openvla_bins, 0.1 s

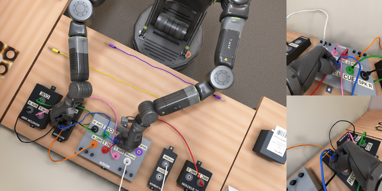R -353 134 1072, -1 77 63, -100 -3 3, 12, tips 16 28 124, 15 66 125, 7 44 72, -10 40 64, -21 40 57. L -109 201 1064, -67 16 72, -14 -99 9, 0, tips 16 -34 125, 16 -54 126, 7 -45 63, -10 -42 56, -22 -42 51. Base. Camera 1150, 1 -11 -99

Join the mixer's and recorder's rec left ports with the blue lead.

128 126 125 128 128 128 52 128 127 128 128 128 128 128 127 128 128 128 128 128 128 129 128 128 128 128 128 128 0 128 128 128 128 128 128 128 128 128 128 128 128 128 128 128 128 128 128
